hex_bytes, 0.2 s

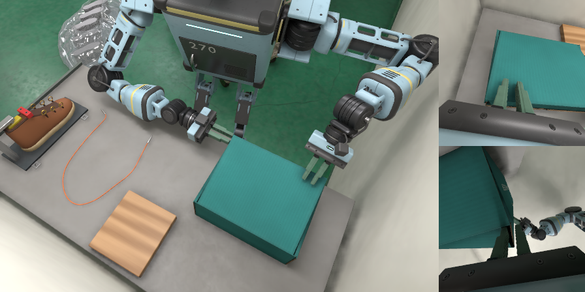R 51 784 479, 87 -1 -49, 49 -9 87, 15. L 273 724 317, -35 79 -51, -83 -1 56, 15. Base. Camera 1747, 2 87 50, 100 -3 0

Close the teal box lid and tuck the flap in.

7E68067F4800800800DD67CC805829800800800DC0800800800
